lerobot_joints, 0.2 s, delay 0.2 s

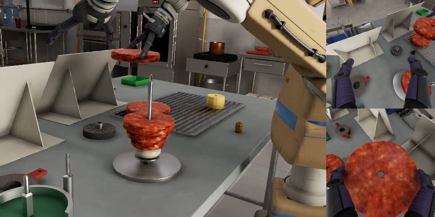R joints 124 15 -107 62 -57 23 -159, 602 -107 1135, 48 38 -79, 62 -78 0, 126, tips 0 -88 138, 0 89 136. L joints 130 41 -108 79 -46 22 -164, 600 228 1198, 62 -49 -61, -62 -78 0, 126, tips 0 75 146, 0 -74 147. Torso joints 467. Base. Camera 159 936 1267, 29 -92 -27, -95 -31 6
{"right_j1.pos": 124.0, "right_j2.pos": 14.6, "right_j3.pos": -107.1, "right_j4.pos": 62.1, "right_j5.pos": -57.1, "right_j6.pos": 22.7, "right_j7.pos": -158.6, "right_grip.pos": 100, "right_thumb_x.pos": 0.0, "right_thumb_y.pos": -87.6, "right_thumb_z.pos": 137.6, "right_index_x.pos": 0.0, "right_index_y.pos": 89.4, "right_index_z.pos": 136.4, "left_j1.pos": 129.9, "left_j2.pos": 40.9, "left_j3.pos": -108.5, "left_j4.pos": 78.8, "left_j5.pos": -46.4, "left_j6.pos": 21.5, "left_j7.pos": -164.0, "left_grip.pos": 100, "left_thumb_x.pos": 0.0, "left_thumb_y.pos": 74.6, "left_thumb_z.pos": 146.0, "left_index_x.pos": 0.0, "left_index_y.pos": -74.0, "left_index_z.pos": 146.6, "t1.pos": 467.3, "forward.pos": 0.0, "left.pos": 0.0, "turn_left.pos": 0.0}

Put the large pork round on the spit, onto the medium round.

{"right_j1.pos": 126.1, "right_j2.pos": 5.3, "right_j3.pos": -104.7, "right_j4.pos": 60.0, "right_j5.pos": -55.8, "right_j6.pos": 28.4, "right_j7.pos": -159.7, "right_grip.pos": 100, "right_thumb_x.pos": 0.0, "right_thumb_y.pos": -56.9, "right_thumb_z.pos": 148.3, "right_index_x.pos": 0.0, "right_index_y.pos": 41.8, "right_index_z.pos": 148.9, "left_j1.pos": 129.9, "left_j2.pos": 41.0, "left_j3.pos": -108.5, "left_j4.pos": 78.8, "left_j5.pos": -46.4, "left_j6.pos": 21.5, "left_j7.pos": -164.0, "left_grip.pos": 100, "left_thumb_x.pos": 0.0, "left_thumb_y.pos": 74.6, "left_thumb_z.pos": 146.0, "left_index_x.pos": 0.0, "left_index_y.pos": -74.0, "left_index_z.pos": 146.6, "t1.pos": 467.4, "forward.pos": 0.2, "left.pos": -0.2, "turn_left.pos": 0.0}
